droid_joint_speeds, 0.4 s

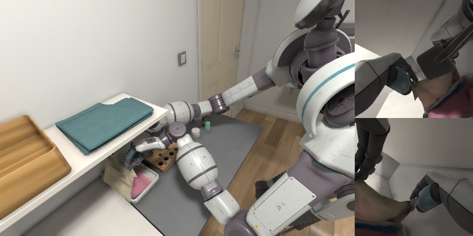R joints 67 17 -50 80 50 -19 -7, 891 139 179, 48 49 -72, 51 51 69, 0, tips 21 54 151, 29 67 153, 6 67 153. L joints 44 17 -37 111 -51 -96 64, 735 202 183, 46 48 -75, -53 -53 -67, 0, tips 21 -54 150, 30 -67 153, 5 -68 153. Torso joints 483. Base. Camera 356 604 755, 27 -78 -57, -96 -27 -9

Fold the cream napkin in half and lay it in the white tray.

[-0.04, 0.01, 0.05, 0.05, -0.07, -0.04, 0.03, 1.00, 0.000, 0.000, 0.000, 0.000, 0.000, 0.000, 0.000, 0.000, 0.000, -0.01, -0.02, -0.02, 0.01, -0.02, -0.02, 0.00, 1.00, 0.000, 0.000, 0.000, 0.000, 0.000, 0.000, 0.000, 0.000, 0.000, 0.000, 0.000, 0.000, 0.000]
